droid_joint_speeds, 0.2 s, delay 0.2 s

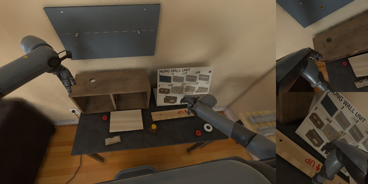R joints -4 55 -27 93 33 -37 29, 492 -419 91, -8 -1 -100, 100 -1 -8, 86, tips 17 -4 123, 28 98 124, 6 98 125, -17 98 121. L joints 48 70 -46 108 72 -88 61, 557 271 368, -43 -12 -89, -86 -25 45, 96, tips 17 13 122, 29 -106 123, 6 -107 125, -18 -107 121. Torso joints 702. Base. Head -9 52. Camera 125 -11 810, 61 -9 -78, -15 -99 0

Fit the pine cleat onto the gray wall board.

[0.01, -0.01, 0.00, -0.02, -0.02, 0.01, 0.00, 0.11, 0.000, 0.000, 0.000, 0.000, 0.000, 0.000, 0.000, 0.000, 0.000, 0.000, 0.000, 0.000, 0.00, -0.01, -0.01, -0.01, 0.01, -0.02, 0.02, 0.00, 0.000, 0.000, 0.000, 0.000, 0.000, 0.000, 0.000, 0.000, 0.000, 0.000, 0.000, 0.000, -0.001, 0.000, 0.000, 0.00, 0.00, 0.00]
